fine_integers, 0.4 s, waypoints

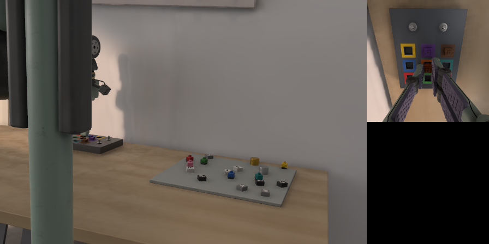R 812 268 772, 0 0 -100, -100 4 0, 14. Base. Camera -241 -390 1027, 94 30 -18, 32 -95 6
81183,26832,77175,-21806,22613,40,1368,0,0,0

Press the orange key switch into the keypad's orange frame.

81185,26853,76404,-21809,22612,37,0,7,1,-1
